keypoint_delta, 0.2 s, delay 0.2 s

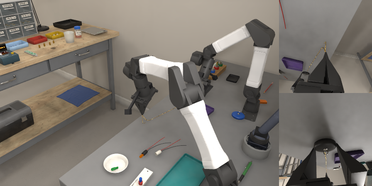R 339 650 1084, -33 87 -36, 74 0 -67, 59. L 18 601 832, 21 94 26, -80 2 60, 0. Camera 663, 0 51 86, 100 -1 0

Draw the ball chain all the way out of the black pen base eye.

R499499501487500511510502490 L500500499501500500501500500
